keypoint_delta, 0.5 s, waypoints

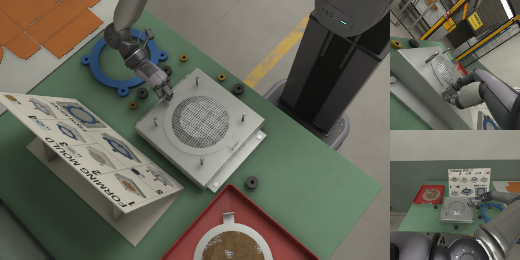R -104 922 499, 24 93 -28, 67 -37 -64, 4, tips 12 27 104, 20 43 106, 7 45 106, -8 36 47. Base. Camera 991, -3 92 39, 100 3 0

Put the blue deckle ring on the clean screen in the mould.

R497454515446523546546487481t500472500i500534499m499533500r500498508 B500500500
